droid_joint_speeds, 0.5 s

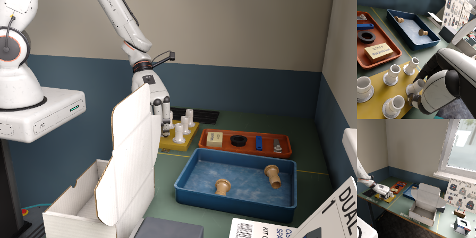R joints -38 19 132 -77 52 136, 484 153 39, 13 5 -99, 57 -82 3, 11, tips 21 43 175, 22 88 177, 9 62 100, -14 57 89, -30 56 81. Torso joints 450. Base. Camera 866 -813 478, -30 88 -36, 95 33 0

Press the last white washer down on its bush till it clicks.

[0.00, -0.05, 0.01, 0.03, 0.02, -0.06, 1.00, 0.000, 0.000, 0.000, 0.000, 0.000, 0.000, 0.000, 0.000, -0.002, 0.000, 0.001, -0.002, 0.000, 0.001, -0.002, -0.002, 0.000, 0.000, 0.000]
